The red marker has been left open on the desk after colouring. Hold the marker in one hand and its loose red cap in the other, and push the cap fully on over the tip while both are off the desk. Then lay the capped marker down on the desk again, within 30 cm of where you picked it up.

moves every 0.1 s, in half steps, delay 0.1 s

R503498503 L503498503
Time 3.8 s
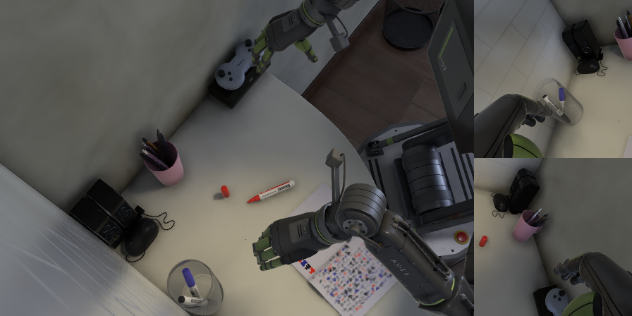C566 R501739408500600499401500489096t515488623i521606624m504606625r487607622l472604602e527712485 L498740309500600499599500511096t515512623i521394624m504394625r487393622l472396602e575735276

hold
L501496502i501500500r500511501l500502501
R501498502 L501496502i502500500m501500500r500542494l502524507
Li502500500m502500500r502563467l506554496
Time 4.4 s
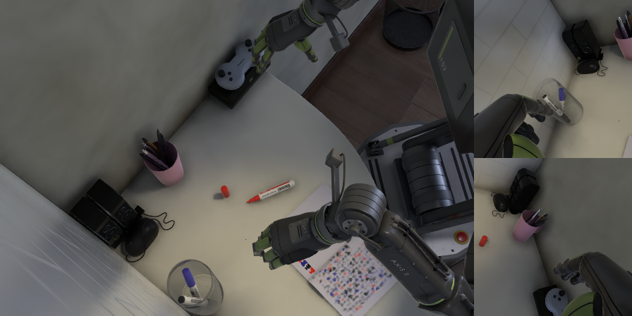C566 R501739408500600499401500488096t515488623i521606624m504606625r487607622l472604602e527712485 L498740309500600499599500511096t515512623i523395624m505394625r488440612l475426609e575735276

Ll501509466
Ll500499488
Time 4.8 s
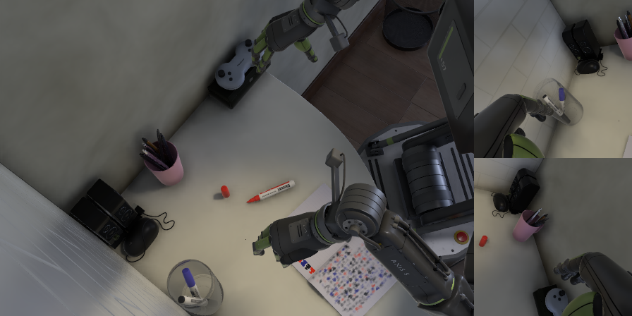C566 R501739408500600499401500488096t515488623i521606624m504606625r487607622l472604602e527712485 L498740309500600499599500511096t515512623i523394624m506394625r490461570l478462563e575735276

R504496517t500512501i500486501l500492504 L500506510500492500500
R504494530t500514501i500487500m500488500r500489500 L500514518498484501500t500486501i501512500m500512500
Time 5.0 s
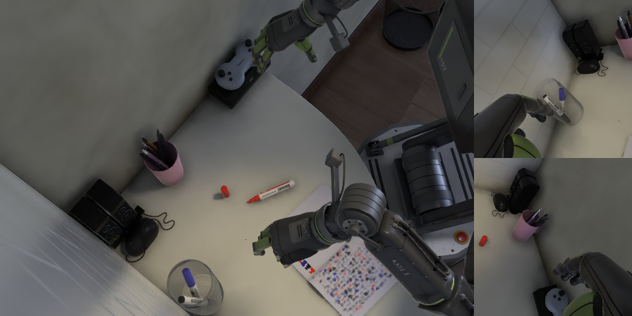C566 R501739408500600499401500488095t515492624i521601625m504602625r487602622l472602604e527712486 L498740309500600500599500513094t515508624i523400625m506398625r490460567l479461560e574735276

R504492543t500513500i500488500m500488500r500488500l501489503 L498522525498474501500t500488500i501511500m500512500
R504494543t500513500i500488500m500488500r500488500l500487502 L495528532498468501500t500487500i500512500m500512500
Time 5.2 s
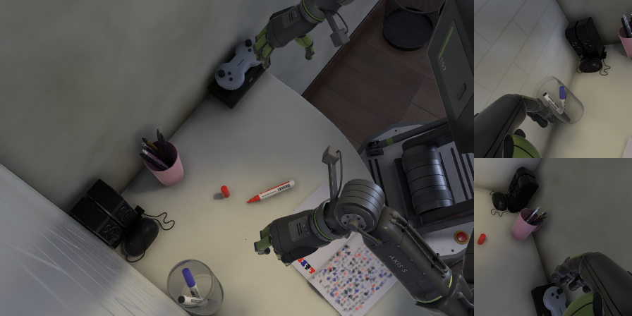C566 R501739411500600499401500488076t515501624i521591625m504594625r488594622l472594607e528713488 L498742310500600499598501518076t515499624i523410625m506406625r490460566l479461560e574735277

R504496533t500512500i500488500m500488500r500488500l500488501 L495530535498466501500t500487500i500512500m500512500
R504496520t500511500i500490500m500488500r500488500 L494532534500464500500t500489500i500507500m500512500
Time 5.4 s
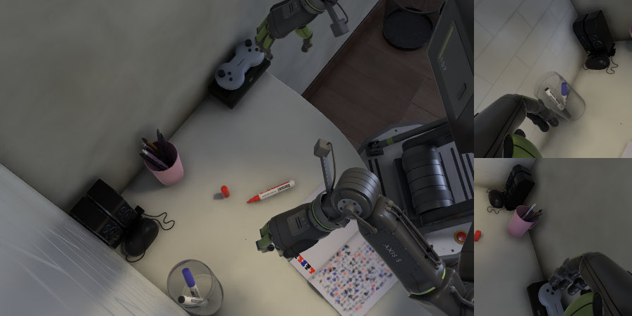C566 R502738416500600499401500488059t515510624i521583625m504585625r488586622l473585610e530714492 L497745314499600499595501530060t515491624i524418625m506415625r490460566l479461559e571736278

Rt500508500i500495500m500495500r500495500l500499499 L495532532500464500500t500492500i500505500m500505500e464498522
Rt500502500i500497500m500495500r500495500l500498499 L495532532497466500500t500498500i500504500m500505500e465492521
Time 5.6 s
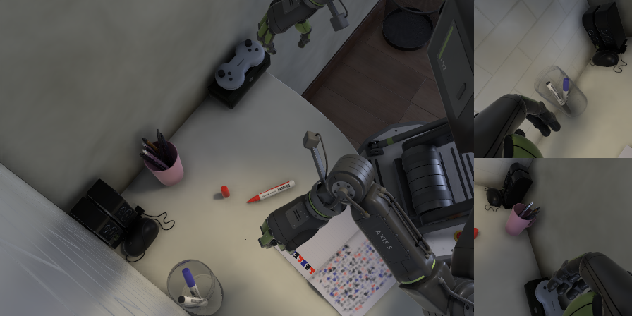C566 R502738418500600499401500488045t515517625i521576625m504578625r488578622l473579610e531714494 L496749318499600499590501543045t515483625i524424625m506422625r490460566l479461559e567737280

Rt500498500i500499500m500499500l500496500e499500498 L495530532497466500500t500501500i500501500m500501500e466488525
Rt501508498i500494499m500496499e499502498 L495530532500464500500t500492498i499505499m500506498r500500499l500500499e465486526
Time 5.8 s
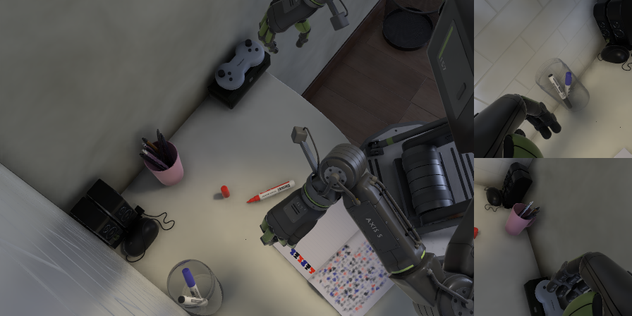C566 R502738418500600499401500488039t515520625i521574625m504575625r488576622l473578609e531714494 L496753321499600498584502554040t515480625i524426625m506425625r490460566l479461559e564736283

Rt500502500i500499500m500499500 L497532534500464500500t500499500i500501500m500501500r499500500l499500500e466486528
Rt501511498i500495499m500496499 L494532534498464501500t501490498i500506499m500505499r500500499l500500499e463488533
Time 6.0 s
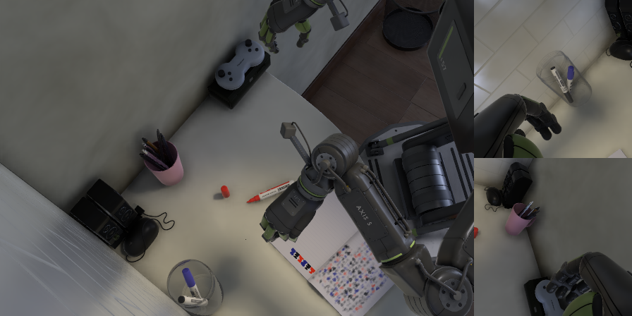C566 R502738418500600499401500488037t515521624i521572625m504574625r488573622l473575609e531714494 L495757324500600498576502565037t515479624i524428625m506427625r490460566l479461559e560735286

Rt499498500i500502500m500500501 L494532534498464501500t500502501i500498501m500499501r500500501l500500501e464480535
L495530532500464500500e468468534
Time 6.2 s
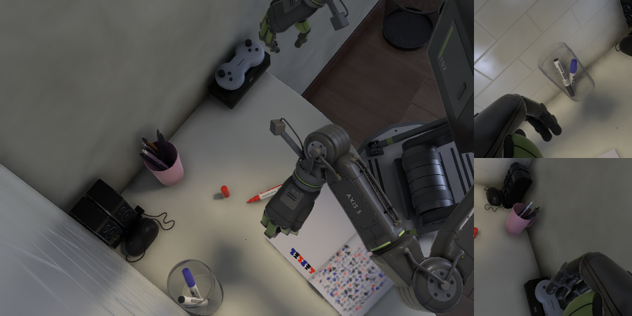C566 R502738418500600499401500488031t516525624i521570625m504572625r488573622l473575610e531714494 L494760328500600497566502575032t515476624i524430625m506429625r490460566l478461559e556733289

Rt499494501i500503501m500501500 L495530532500464500500e468460539
L495532532500466500500i500499500e469468541
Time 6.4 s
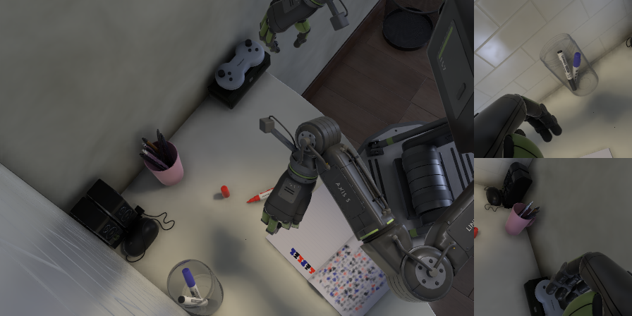C566 R502738418500600499401500488033t515524624i521571625m504572626r488573622l473575610e531714494 L494764332500600497555502583033t515477624i523428626m506428625r490460566l479461560e552730293

L495532532498466501500e469476544
L495530532498464501500e467476551
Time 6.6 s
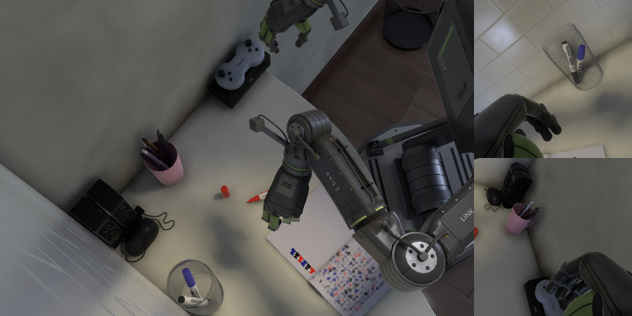C566 R502738418500600499401500488036t515521624i521572626m504572625r488573622l473575610e531714494 L493768335500600497544503590035t515478625i523428626m506428625r490460566l479461560e549726298

L495530532498464501500e466484554
L495530532498464501500e469494551
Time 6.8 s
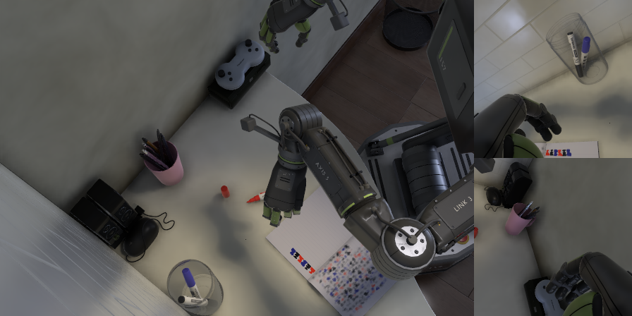C566 R502738418500600499401500488036t515521624i521572626m504572625r488573622l473575610e531714494 L492772339500600496531503595036t515478625i523428626m506428625r490460566l479461560e545724303

L497530531500464500500e471496553
L495530532500466500500e473500553
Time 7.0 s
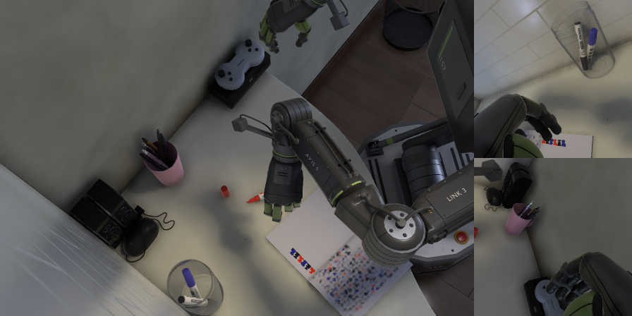C566 R502738418500600499401500488036t515521624i521572626m504572625r488573622l473575610e531714494 L491775342500600496518504598036t515478625i523428626m506428625r490460566l479461560e542723309

L495532532500466500500e475502554
L495532532500464500500e476506556
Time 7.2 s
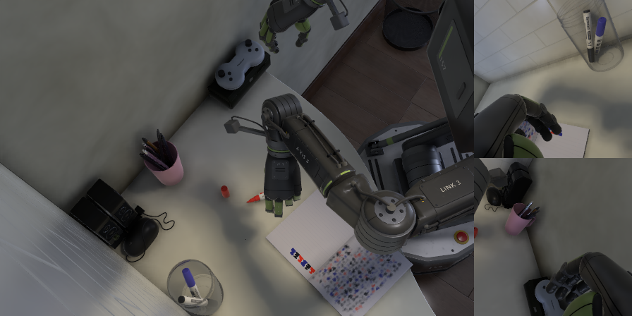C566 R502738418500600499401500488036t515521624i521572626m504572625r488573622l473575610e531714494 L491779346500600496505504600036t515478625i523428626m506428625r490460566l479461560e539723314

L494530531498464501500e479506556
L496532529498466501500e480506558
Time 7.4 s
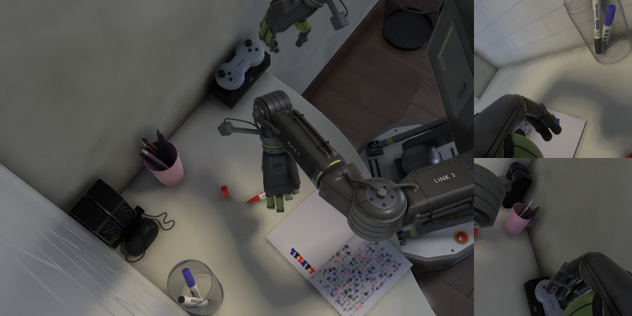C566 R502738418500600499401500488036t515521624i521572626m504572625r488573622l473575610e531714494 L490783350501600496491504600036t515478625i523428626m506428625r490460566l479461560e536723320

L496528529500468500500e485504554
L496522524500474500500e488506546
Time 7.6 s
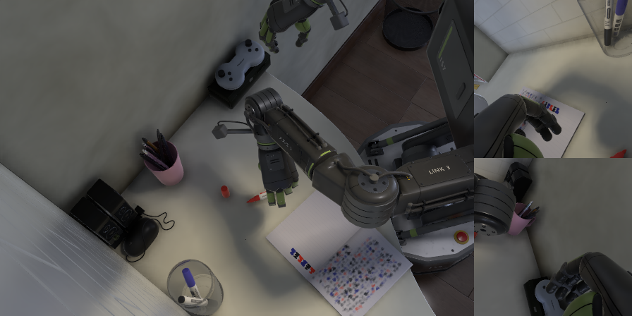C566 R502738418500600499401500488036t515521624i521572626m504572625r488573622l473575610e531714494 L489787353501600495478505597036t515478625i523428626m506428625r490460566l479461560e534724327

L498516517500482500500e493508532
L501508507501490502500e496502517
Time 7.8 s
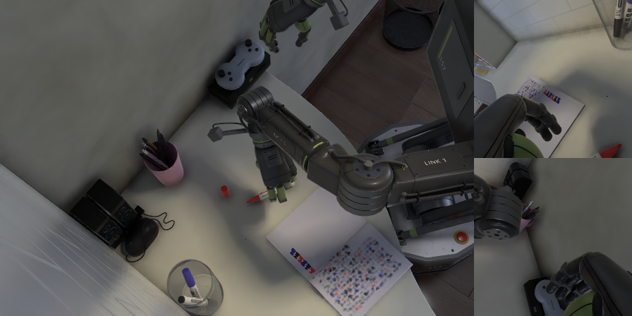C566 R502738418500600499401500488036t515521624i521572626m504572625r488573622l473575610e531714494 L489789356502600495468505594036t515478625i523428626m506428625r490460566l479461560e533724332

Le498500504
hold
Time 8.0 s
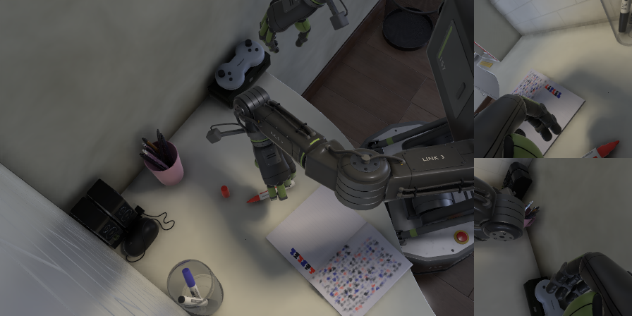C566 R502738418500600499401500488036t515521624i521572626m504572625r488573622l473575610e531714494 L488791357502600496463505593036t515478625i523428626m506428625r490460566l479461560e532725334

L503498500500500500500
hold
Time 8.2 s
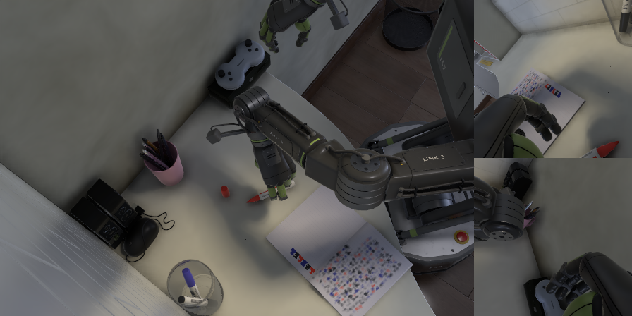C566 R502738418500600499401500488036t515521624i521572626m504572625r488573622l473575610e531714494 L488791357502600496463504593036t515478625i523428626m506428625r490460566l479461560e532725334

hold
hold
